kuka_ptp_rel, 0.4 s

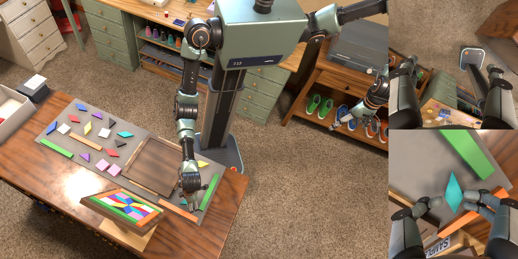R joints 22 11 69 10 -91 -15, 533 -324 928, 0 0 -100, 98 19 0, 35, tips 0 -27 130, 12 25 130, -12 25 130. L joints -23 136 122 -61 47 -60, 411 362 1226, 0 0 -100, 0 -100 0, 126, tips 0 75 145, 12 -74 147, -12 -74 147. Torso joints 916. Base. Camera 877 -422 2084, -52 14 -84, 16 98 6

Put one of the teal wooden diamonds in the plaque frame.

R: PTP_REL {A1 0.03, A2 -0.14, A3 -1.18, A4 -0.13, A5 1.16, A6 -0.16}
L: PTP_REL {A1 0.08, A2 -0.13, A3 0.07, A4 -0.14, A5 0.09, A6 0.09}
